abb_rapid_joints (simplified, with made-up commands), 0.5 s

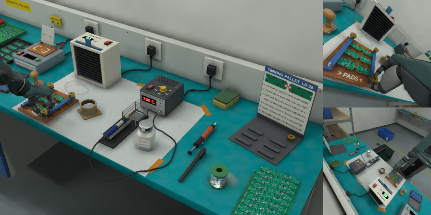R joints 1 29 135 -20 0, 508 8 48, 0 0 -100, 100 -1 0, 9, tips 13 30 124, 16 64 125, 7 45 70. Torso joints 574. Base. Camera 172 -1169 917, 47 65 -60, 81 -59 0
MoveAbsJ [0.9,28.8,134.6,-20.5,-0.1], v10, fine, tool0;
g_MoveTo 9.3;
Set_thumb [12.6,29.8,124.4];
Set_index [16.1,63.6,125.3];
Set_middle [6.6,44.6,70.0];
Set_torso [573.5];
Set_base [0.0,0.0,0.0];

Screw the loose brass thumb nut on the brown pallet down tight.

MoveAbsJ [0.8,28.7,134.6,-20.4,-0.1], v10, fine, tool0;
g_MoveTo 14.9;
Set_thumb [7.0,26.8,124.5];
Set_index [23.8,66.3,125.4];
Set_middle [6.6,44.6,70.1];
Set_base [-0.1,0.0,0.0];
